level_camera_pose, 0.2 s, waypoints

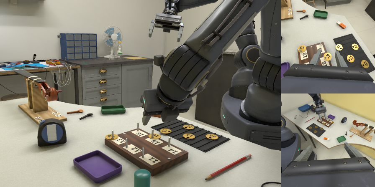R 101 18 1027, -21 63 -75, -98 -13 16, 110. L 45 229 601, -19 73 66, 96 0 29, 48. Camera 300, 1 25 97, 100 -2 0
R525504507479563425402487516110 L511557400481573566596500529048

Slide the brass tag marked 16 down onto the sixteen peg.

L511558400
